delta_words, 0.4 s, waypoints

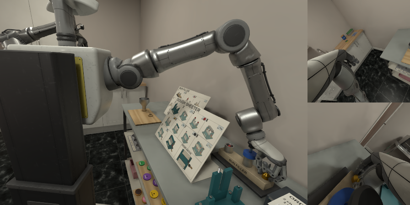R 472 420 452, 0 100 0, 55 0 -83, 22, tips 15 32 135, 26 70 135, 7 70 135, -11 44 71. L -541 -31 1129, 0 100 0, -7 0 -100, 104, tips 9 10 133, 25 -112 135, 7 -113 135, -11 -113 131. Base. Camera 491, 1 29 96, 100 -4 0

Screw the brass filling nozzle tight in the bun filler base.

R right 1 near 1 cw 21 close 20t504533486i498484495m499485494r500500498 L right 0 tipaway 0 B500500500
